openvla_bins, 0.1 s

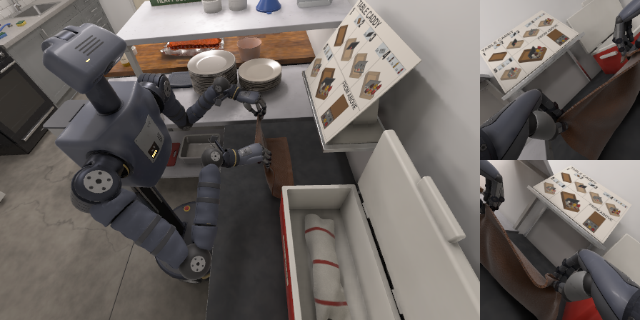R 91 -1 854, 55 38 74, 77 -58 -27, 0, tips 14 41 123, 23 57 126, 4 54 125, -12 49 121, -28 51 110. L 95 -203 1013, 54 65 53, -76 10 65, 0, tips 15 -38 125, 22 -51 126, 4 -50 125, -13 -47 122, -27 -49 110. Base. Camera 848, -9 -62 -78

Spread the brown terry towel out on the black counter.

119 135 137 124 122 133 0 128 128 128 128 128 128 128 128 128 128 128 128 128 128 128 118 135 137 133 125 136 0 128 128 128 128 128 128 128 128 128 128 128 128 128 128 128 128 128 128
